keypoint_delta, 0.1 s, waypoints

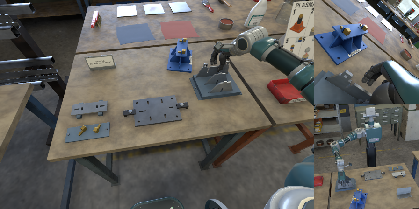R 284 471 573, 0 100 1, -16 -1 99, 37, tips 15 21 124, 24 72 126, 6 74 125, -10 40 66, -21 39 60. Base. Head -10 54. Camera 556, 0 81 59, 100 0 0

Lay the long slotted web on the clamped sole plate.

R500520497498500518502500486t501513497i499492498m500492498r500501498l500500498 B500500500 E500500
